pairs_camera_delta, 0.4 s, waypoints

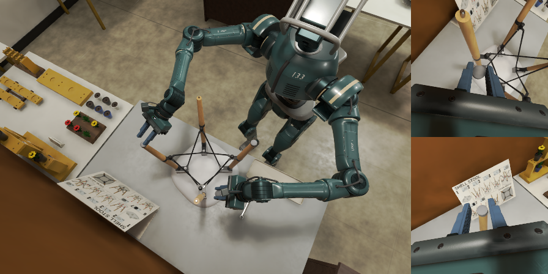R -244 6 876, -63 72 30, -64 -69 33, 33. L 48 215 853, -60 23 77, 15 -91 39, 24. Base. Camera 2003, -6 -40 -91

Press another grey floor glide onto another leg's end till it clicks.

R: position x=+0 y=+0 z=+0 | L: position x=-48 y=-1 z=-64 rotation rx=-1.0 ry=-9.5 rz=-15.1 grip=-24 | base forward=+0 left=+0 turn_left=+0.0
